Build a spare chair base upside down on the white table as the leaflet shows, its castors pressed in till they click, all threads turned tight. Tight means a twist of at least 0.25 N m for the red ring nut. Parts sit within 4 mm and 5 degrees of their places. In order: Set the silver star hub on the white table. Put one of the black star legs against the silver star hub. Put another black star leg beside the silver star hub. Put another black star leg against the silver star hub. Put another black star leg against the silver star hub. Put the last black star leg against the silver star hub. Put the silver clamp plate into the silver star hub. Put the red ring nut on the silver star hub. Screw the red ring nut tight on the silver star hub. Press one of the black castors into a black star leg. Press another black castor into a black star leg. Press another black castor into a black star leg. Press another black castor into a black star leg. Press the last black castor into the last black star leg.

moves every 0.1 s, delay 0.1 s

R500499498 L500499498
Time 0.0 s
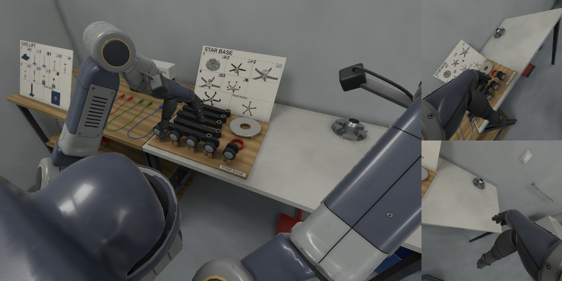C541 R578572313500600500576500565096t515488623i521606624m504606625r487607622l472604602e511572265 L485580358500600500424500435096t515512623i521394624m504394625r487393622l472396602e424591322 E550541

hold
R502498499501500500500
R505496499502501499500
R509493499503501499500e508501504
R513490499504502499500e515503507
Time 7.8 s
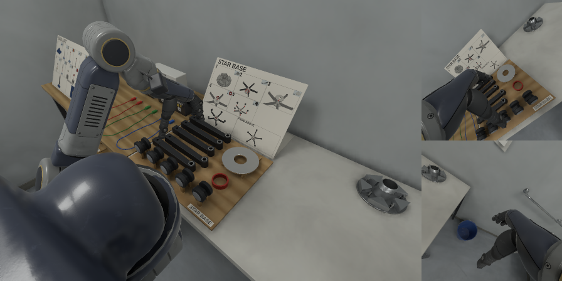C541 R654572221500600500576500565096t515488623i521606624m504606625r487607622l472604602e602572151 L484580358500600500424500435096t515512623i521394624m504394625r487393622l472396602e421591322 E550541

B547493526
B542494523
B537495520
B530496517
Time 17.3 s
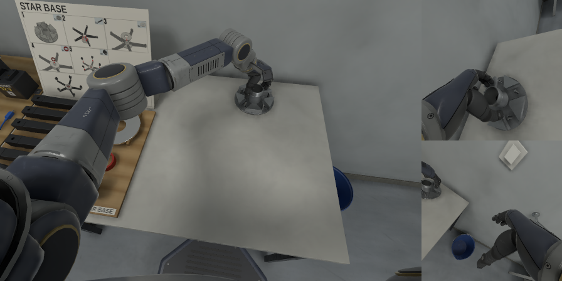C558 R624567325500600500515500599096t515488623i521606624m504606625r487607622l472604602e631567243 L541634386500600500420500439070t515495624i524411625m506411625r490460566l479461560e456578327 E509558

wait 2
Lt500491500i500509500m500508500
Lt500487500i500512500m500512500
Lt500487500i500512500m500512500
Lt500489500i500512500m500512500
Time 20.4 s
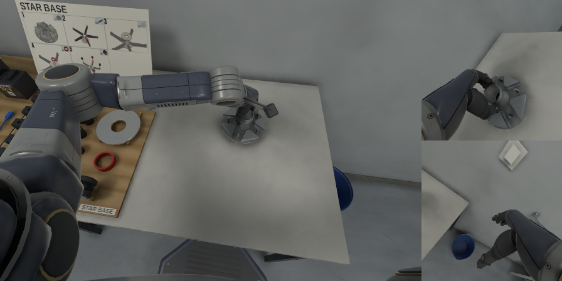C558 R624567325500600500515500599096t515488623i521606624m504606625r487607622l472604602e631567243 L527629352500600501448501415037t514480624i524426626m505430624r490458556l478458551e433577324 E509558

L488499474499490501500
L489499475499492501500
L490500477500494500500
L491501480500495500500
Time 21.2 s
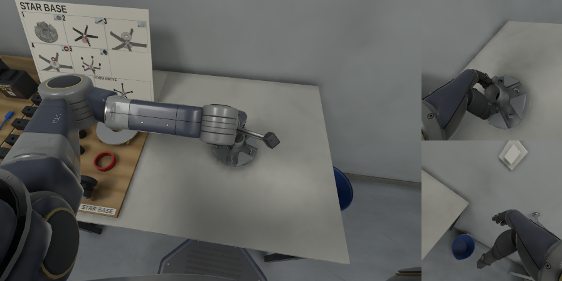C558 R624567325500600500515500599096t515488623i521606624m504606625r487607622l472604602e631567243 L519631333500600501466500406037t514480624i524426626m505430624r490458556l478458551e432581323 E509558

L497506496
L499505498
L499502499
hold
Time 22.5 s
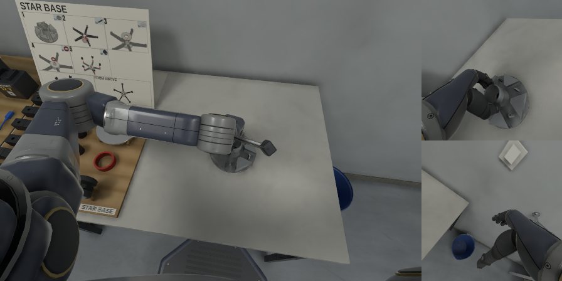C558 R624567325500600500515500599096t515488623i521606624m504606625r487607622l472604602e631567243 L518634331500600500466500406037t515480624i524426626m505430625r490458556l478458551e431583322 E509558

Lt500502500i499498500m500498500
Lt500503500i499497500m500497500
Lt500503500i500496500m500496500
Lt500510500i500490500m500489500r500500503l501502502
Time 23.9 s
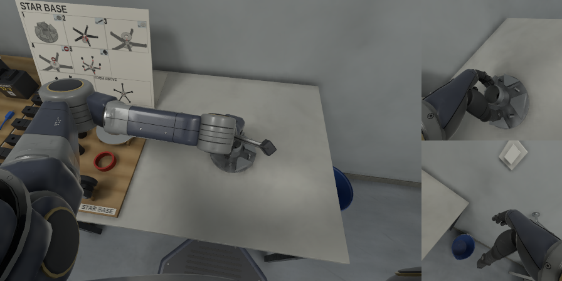C558 R624567325500600500515500599096t515488623i521606624m504606625r487607622l472604602e631567243 L518634331500600500467500406066t515494624i524412626m506413625r490459565l478461559e431583322 E509558

L499483499t500488500i500511500m500512500
L497474500t500489500i500511500m500510500
L493467502t500497500e495481504
L480466511t500498500i500504500m500502500e481481498
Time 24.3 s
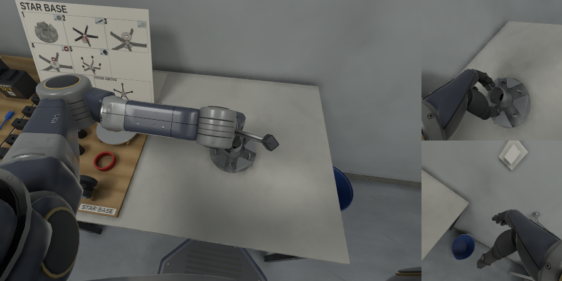C558 R624567325500600500515500599096t515488623i521606624m504606625r487607622l472604602e631567243 L518627331500600500466500406044t515483624i524423626m506425625r490459566l478461559e431580323 E509558

L466470521500499500500m500502500e464484490
L456478533t501489498i500506499m500506498r500500498l501500499e455487482
L451485542500498500500t500499500i500501500m500501500r500500501l501500500e453492476
L449491548500497500500i500499500m500499500r500500501e457497473
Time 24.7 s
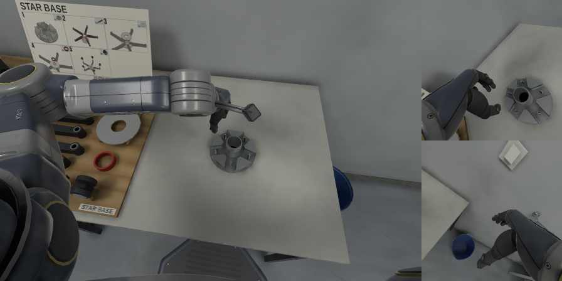C558 R624567325500600500515500599096t515488623i521606624m504606625r487607622l472604602e631567243 L504614340500600500467500405037t515479624i524427626m506428625r490459565l478461559e417572319 E509558

L449496549500497500500t500504501l500500501e465499474
L449498547500497500500m500498500e473500477
L448499545500497500500e479500480
L446499540500497500500e482501481
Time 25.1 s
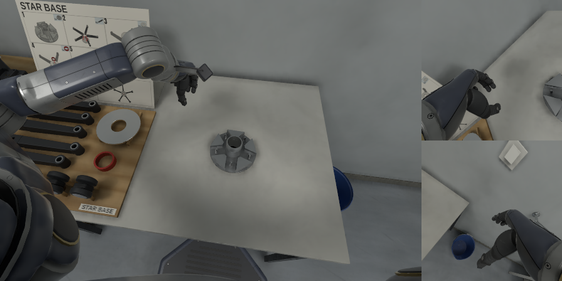C558 R625567325500600500515500599096t515488623i521606624m504606625r487607622l472604602e631567243 L482612362500600500472500404038t515480624i524427626m506427625r490459566l479461560e401572307 E509558

L444500535501497500500e483500481
L443500527501497500500
L441499521501497500500
L438499513501497500500e485504477
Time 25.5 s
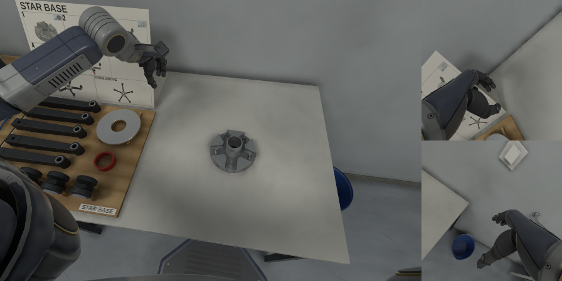C558 R625567325500600500515500599096t515488623i521606624m504606625r487607622l472604602e631567243 L457612377500600500476499403038t515480625i524427626m506427625r490459566l479461560e394572298 E509558

L436500507500497500500e485501476
L434500500500497500500e486503474
L433500495500497500500e486503471
L432500490500497501500e488503472
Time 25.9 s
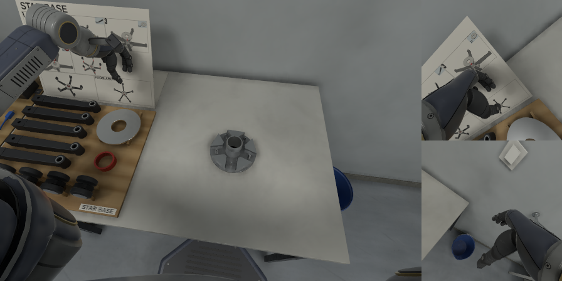C558 R625567325500600500515500599096t515488623i521606624m504606625r487607622l472604602e631567243 L429612381500600500480500402038t515480625i524427626m506427625r490459566l479461560e387573287 E509558

L431500488500497501500e490504472
L431502487500497500500e493504477
L433504488500498500500e496505483
L439509492e498503491
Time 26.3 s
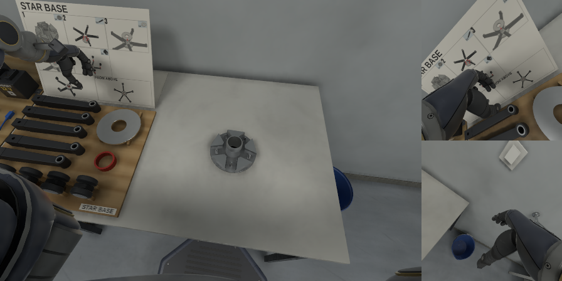C558 R625567325500600500515500599096t515488623i521606624m504606625r487607622l472604602e631567243 L399613376500600500485500401038t515480625i524427626m506427625r490459566l479461560e383575275 E509558

L448514496500499500500
L464520499
L481527501
L492526501
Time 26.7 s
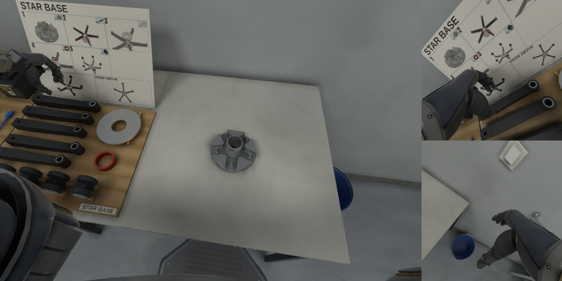C558 R625566326500600500515500599096t515488623i521606624m504606625r487607622l472604602e632567243 L376619374501600500486500401038t515480625i524427626m506427625r490459566l479461560e383578273 E509558

L498522500
L501513499
hold
hold
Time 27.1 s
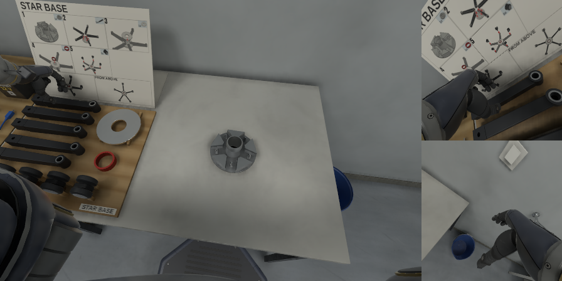C558 R625566326500600500515500599096t515488623i521606624m504606625r487607622l472604602e632567243 L374629374500600500486500401038t515480625i524427626m506427625r490459566l479461560e385583274 E509558

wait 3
L501499499
hold
hold
L500505499
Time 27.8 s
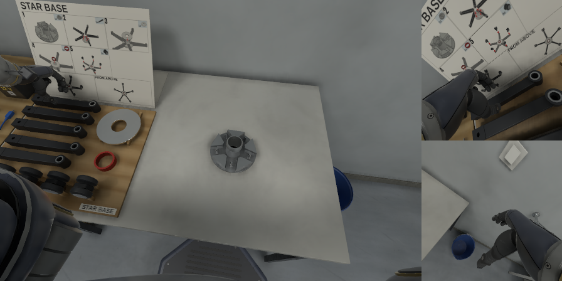C558 R625566326500600500515500599096t515488623i521606624m504606625r487607622l472604602e632567243 L374629374500600500486500401038t515480625i524427626m506427625r490459566l479461560e385583274 E509558

L500511499
L500513499e502504499
L500513499e501502500
L500511499e502504500
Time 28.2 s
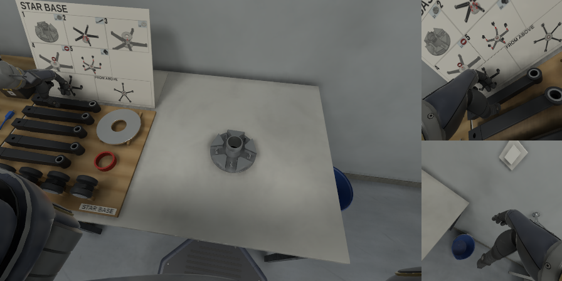C558 R625566326500600500515500599096t515488623i521606624m504606625r487607622l472604602e632567243 L374633374500600500486500401038t515480625i524427626m506427625r490459566l479461560e385584274 E509558

L501508499
L501504499
hold
hold
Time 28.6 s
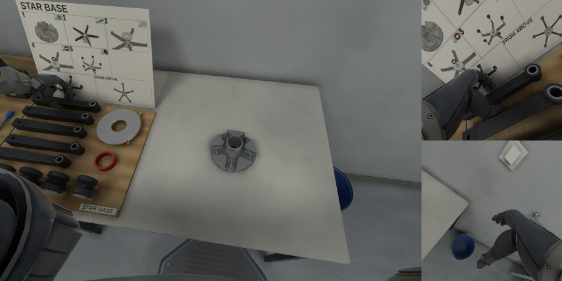C558 R625566326500600500515500599096t515488623i521606624m504606625r487607622l472604602e632567243 L374637374500600500486500401038t515480625i524427626m506427625r490459566l479461560e386586274 E509558

Lt500495500i500505500m500504500
Lt500487500i500512500m500511500
Li500513500m500511500
Lt500495500i500503500m500505500
Lt501491496i499502498m500501498r500500499l500500499
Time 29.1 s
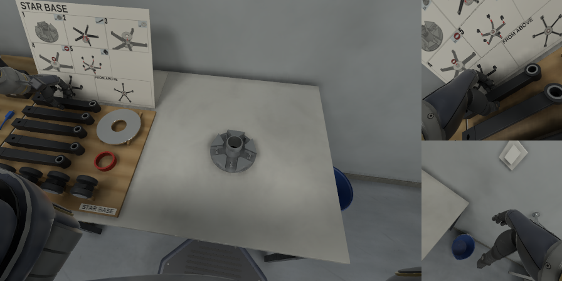C558 R625566326500600500515500599096t515488623i521606624m504606625r487607622l472604602e632567243 L374637374500600500486500401023t515472625i524435626m506435625r490459566l479461560e386586274 E509558

Lt503475490i498510495m500508495r500500497l500500497
Lt505462482i497518493m499515492l501500497
Lt504465483i498519493m499517492r500500497
Lt504464483i497521492m499519491r500500497l501499497
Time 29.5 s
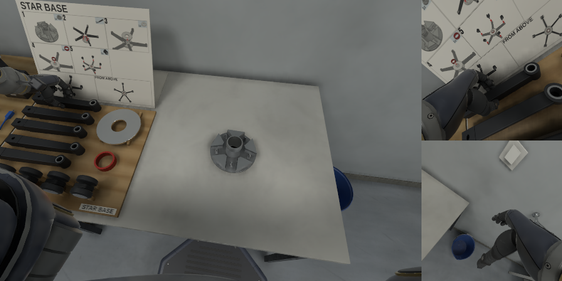C558 R625566326500600500515500599096t515488623i521606624m504606625r487607622l472604602e632567243 L374637374500600500486500401020t515469623i523434625m506434624r490460564l479461557e386586274 E509558

Li497522492
Lr500500497
Lm499519492r500500497l500500498
hold
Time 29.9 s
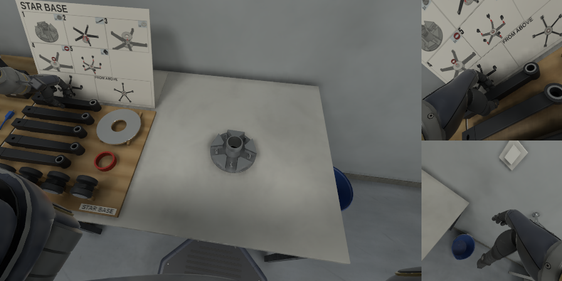C558 R625566326500600500515500599096t515488623i521606624m504606625r487607622l472604602e632567243 L374637374500600500486500401019t515469624i522435625m506435624r490460561l479460555e386586274 E509558

L500497499i499521492m499518492r500499497l500500498
L500491499
L501483499
L505475498r499499499l500499499
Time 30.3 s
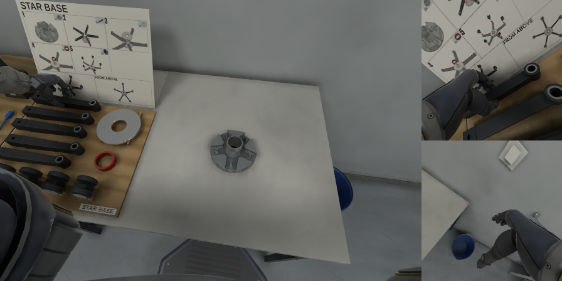C558 R625566325500600500515500599096t515488623i521606624m504606625r487607622l472604602e632567243 L374636374500600500486500401019t515469624i524435625m506435624r490459558l479460552e386585273 E509558

L511471498
L522471497500499500500
L533475495500497500500r500499499l500499499e494487493
L544480493500495500500
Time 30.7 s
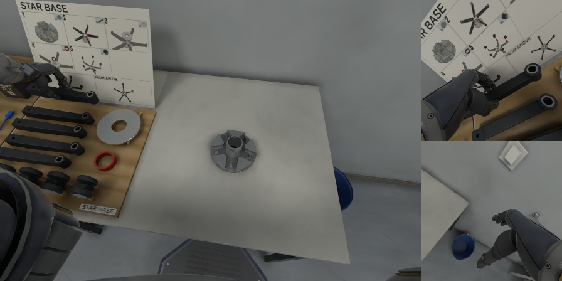C558 R625566325500600500515500599096t515488623i521606624m504606625r487607622l472604602e632567243 L380624374500600500487500401019t515469624i524436625m506435624r490458557l478459551e384582272 E509558

L552485492500494500500
L558490492500493500500
L561494492500490500500e501496509
L562498492500489499500e503496516
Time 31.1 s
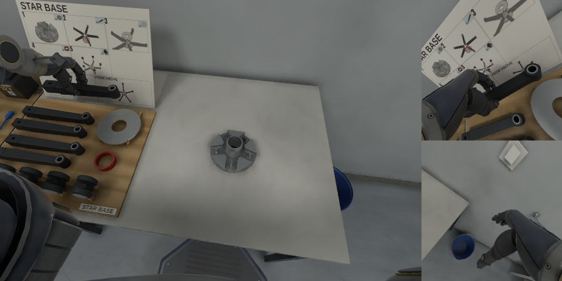C558 R625566326500600500515500599096t515488623i521606624m504606625r487607622l472604602e632567243 L402618371499600500496500400019t515469624i524436625m506435624r490457556l478458551e382579270 E509558

L562499492500489499500e507499524
L562499491500489499500e511500531
L562499491500489499500e516499539
L562499492499489500500e521500545
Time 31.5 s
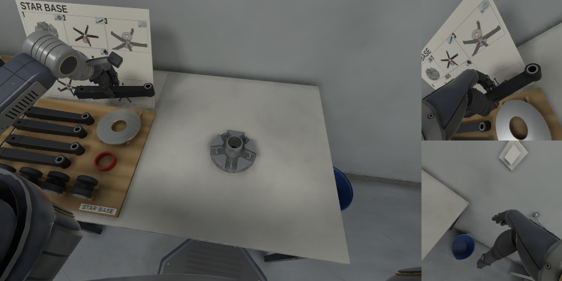C558 R625567326500600500515500599096t515488623i521606624m504606625r487607622l472604602e631567243 L429618368499600500513500401019t515469624i524436625m506435624r490457556l478458551e385578279 E509558

L562499492499489500500e528500549
L562499492500488500500e535501550
L561499491500488500500e543500550
L561499491500489499500e551500547
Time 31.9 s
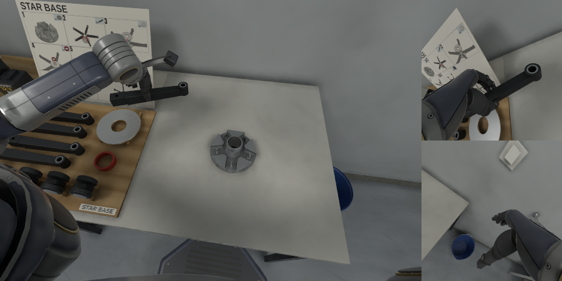C558 R625567325500600500515500599096t515488623i521606624m504606625r487607622l472604602e631567243 L457618365499600500530500404019t515469624i524436625m506435624r490457556l478458551e397578300 E509558

L561498492500489499500e556500542
L561499491500489500500e562500537
L561499491500489500500e566497531
L562499491500490500500e565483526
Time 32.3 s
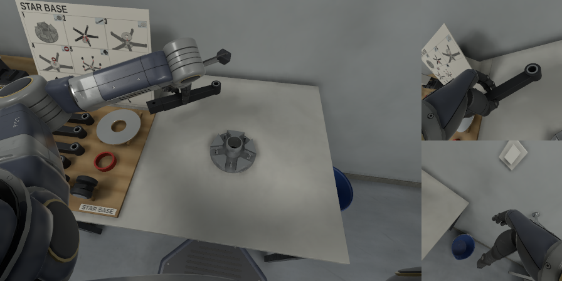C558 R624567325500600500515500599096t515488623i521606624m504606625r487607622l472604602e631567243 L484618362500600500546500411019t515469624i524436625m506435624r490457556l478458551e421578319 E509558

L562500491500490500500e566468521
L561499491500490500500e567463513
L560499492500490499500e568474504
L558500492500492499500e566491495
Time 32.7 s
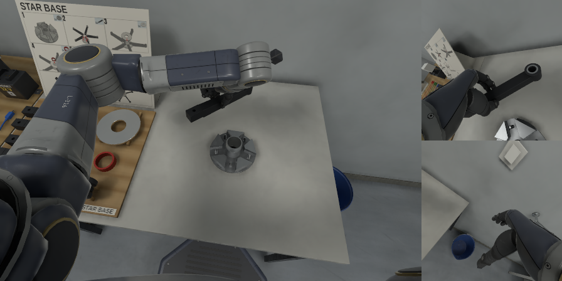C558 R624567325500600500515500599096t515488623i521606624m504606625r487607622l472604602e631568243 L511618358499600499560500420019t515469624i524436625m506435624r490457556l478458551e450567329 E509558

L555502492500494499500e562502488
L549506493e553502485
L541511493501498499500e546504483
L526516496
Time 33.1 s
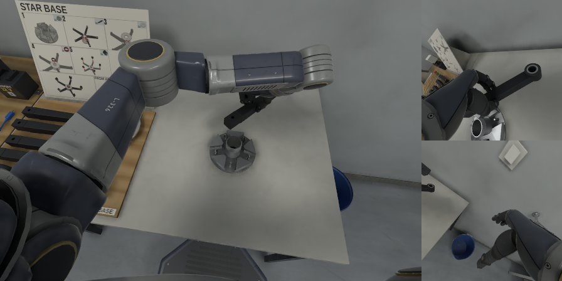C558 R624567325500600500515500599096t515488623i521606624m504606625r487607622l472604602e631567243 L536620356500600499567500426019t515469624i524436625m506435624r490457556l478458551e477565325 E509558

L513522498
L503523499
L500518499
L499509499
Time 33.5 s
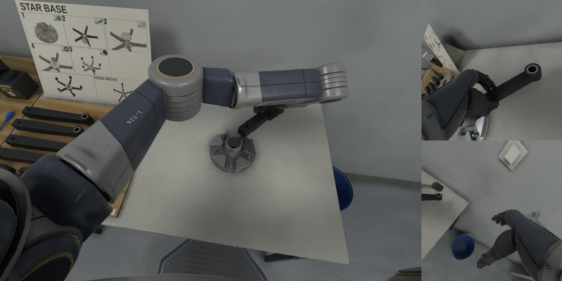C558 R624567325500600500515500599096t515488623i521606624m504606625r487607622l472604602e631567243 L544629355500600500568500427019t515469624i524436625m506435624r490457556l478458551e486569320 E509558

L499502499
hold
hold
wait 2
L498498499
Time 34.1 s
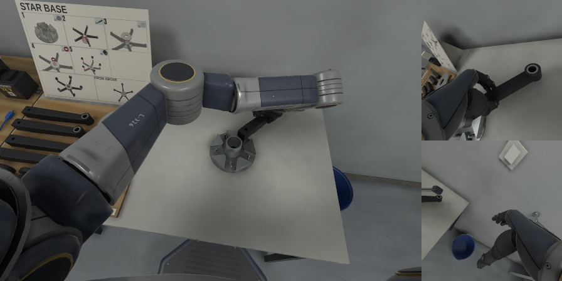C558 R624567325500600500515500599096t515488623i521606624m504606625r487607622l472604602e631567243 L545632355500600500568500427019t515469624i524436625m506435624r490457556l478458551e487571320 E509558

L497498499
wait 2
L499499499
hold
L499500499500499500500
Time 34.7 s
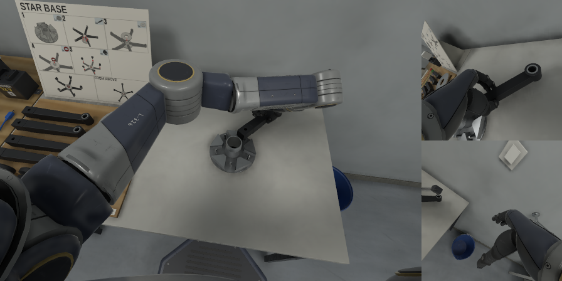C558 R624567325500600500515500599096t515488623i521606624m504606625r487607622l472604602e631567243 L544631355500600500568500427019t515469624i524436625m506435624r490457556l478458551e486571320 E509558

L499501498500496500500
L499502498500496500500t506464483m499519491
L499502498500498500500
L498503499
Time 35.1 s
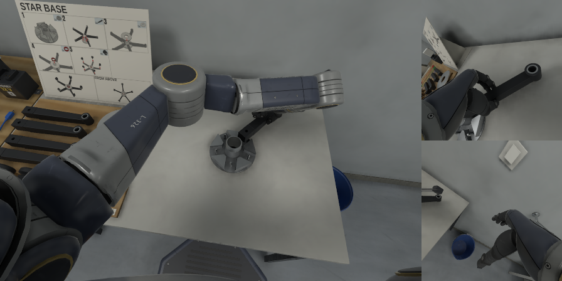C558 R624567325500600500515500599096t515488623i521606624m504606625r487607622l472604602e631567243 L544633355500600500571500430019t516470624i525436625m507435624r490457556l478458551e487572319 E509558

L498505499
L499507500
L499508499
L499508499
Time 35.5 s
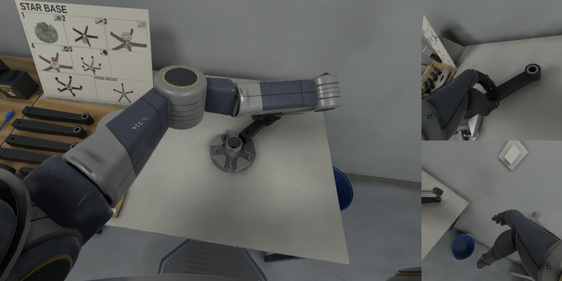C558 R624567325500600500515500599096t515488623i521606624m504606625r487607622l472604602e631567243 L544635355500600500571500430019t516470624i525436625m507435624r490457556l478458551e488573319 E509558

L499508499
L499507499
L499506499
L499504499
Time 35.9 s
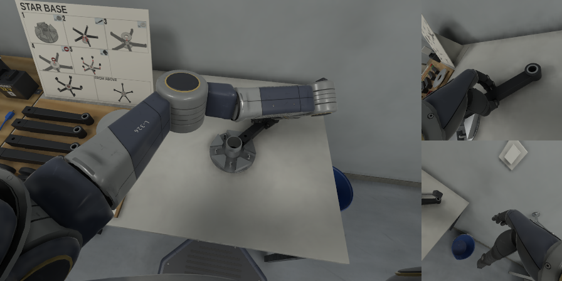C558 R624567325500600500515500599096t515488623i521606624m504606625r487607622l472604602e631567243 L544639355500600500571500430019t516470624i525436625m507435624r490457556l478458551e488575318 E509558

hold
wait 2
L499499500
hold
hold
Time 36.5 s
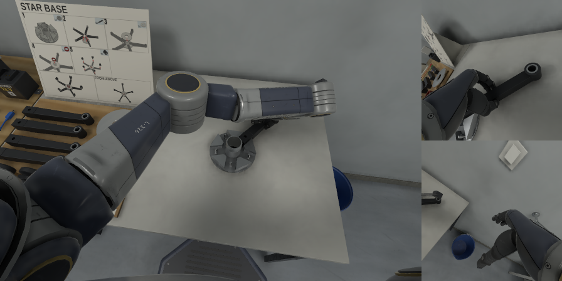C558 R624567326500600500515500599096t515488623i521606624m504606625r487607622l472604602e631567243 L544640355500600500571500430019t516470624i525436625m507435624r490457556l478458551e488576318 E509558

L499499499
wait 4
Lt503473489i497515495m499513494
Lt501492498i499504499m500504499
Lt500501500i500499500m500499500
Lt500502500i501498500m500498500
Lt500503500i500497500m500497500
Lt500504500i500496500m500496500
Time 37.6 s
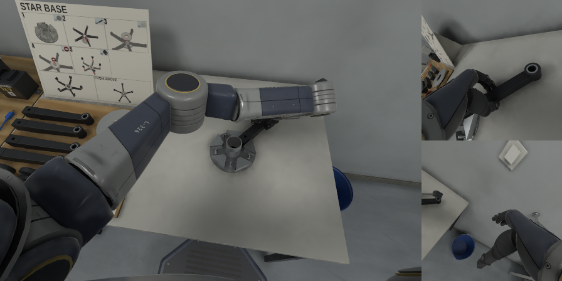C558 R624567325500600500515500599096t515488623i521606624m504606625r487607622l472604602e631567243 L544639355500600500571500430024t516472624i525434625m507433625r490457556l478458551e488575318 E509558

Lt500508500i499492500m500492500r500502503l500501501
Li499495500m499495500r500502506l501502505
Lt500504500r500501505l500502504
Lr500500503l501501506
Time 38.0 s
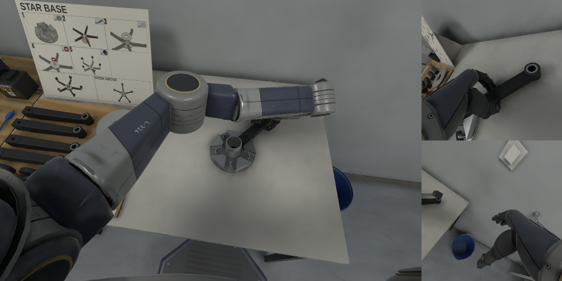C558 R624567325500600500515500599096t515488623i521606624m504606625r487607622l472604602e631567243 L544639355500600500571500430038t515480624i524427625m506426625r490459560l478460554e488575318 E509558

L499498499r500500502
L499491499r500500502l501501504
L497482499r500500502l500500502
L489475499r500500502
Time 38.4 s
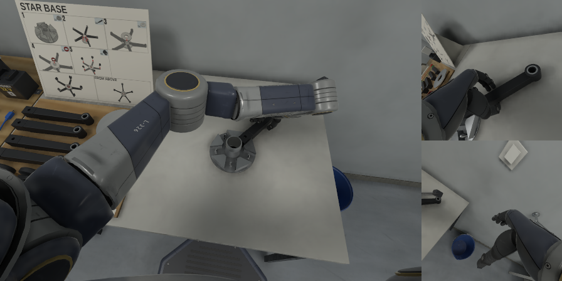C558 R624567325500600500515500599096t515488623i521606624m504606625r487607622l472604602e631567243 L544637355500600500571500430039t515480624i524427625m506426625r490459563l479461559e488575318 E509558

L479471501500501500500r500500502l500500501
L465474503500502500500e463488518
L453480505500504500500r500500502
L445486507499506500500
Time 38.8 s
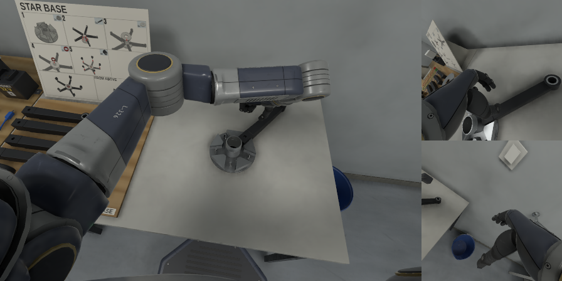C558 R624567325500600500515500599096t515488623i521606624m504606625r487607622l472604602e631567243 L532625356500600500569500428039t515480624i524427625m506426625r490459565l478461560e477570324 E509558

L440491508499508500500e435497510
L438495508500510500500e433495504
L438498507500511501500e432495497
L439499507500511501500e432495490
